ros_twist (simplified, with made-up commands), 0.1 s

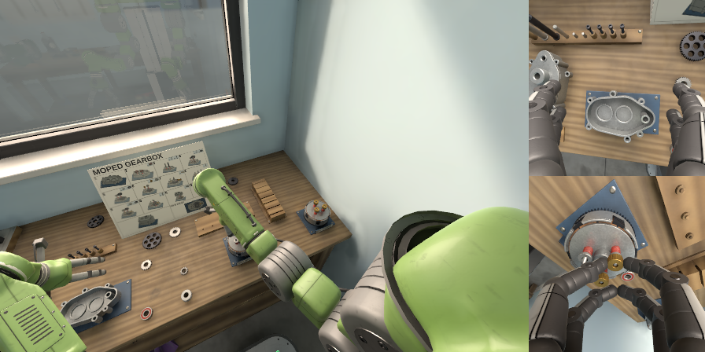R 489 -113 106, -16 -27 -95, 86 -52 0, 16, tips 18 -17 147, 18 15 147, -18 7 143, -18 -7 143. L 512 394 165, 40 14 -91, 3 -99 -15, 126, tips 18 74 147, 18 -74 147, -18 -74 147, -18 74 147. Base. Camera 107 -31 779, 63 -28 -72, -41 -91 0

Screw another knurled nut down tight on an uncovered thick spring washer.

right_twist: {linear: {x: 0.023, y: -0.007, z: 0.013}, angular: {x: 0.00, y: 0.00, z: 1.72}}
right_gripper: {position: 0.018}
right_thumb: {thumb_x: 0.001, thumb_y: -0.017, thumb_z: 0.004}
right_index: {index_x: 0.000, index_y: 0.000, index_z: 0.000}
right_middle: {middle_x: 0.000, middle_y: 0.012, middle_z: 0.001}
right_ring: {ring_x: 0.000, ring_y: -0.013, ring_z: 0.001}
left_twist: {linear: {x: 0.000, y: 0.000, z: 0.000}, angular: {x: 0.00, y: 0.00, z: 0.00}}
left_gripper: {position: 0.126}
left_thumb: {thumb_x: 0.000, thumb_y: 0.000, thumb_z: 0.000}
left_index: {index_x: 0.000, index_y: 0.000, index_z: 0.000}
left_middle: {middle_x: 0.000, middle_y: 0.000, middle_z: 0.000}
left_ring: {ring_x: 0.000, ring_y: 0.000, ring_z: 0.000}
cmd_vel: {linear: {x: 0.000, y: 0.000}, angular: {z: 0.00}}
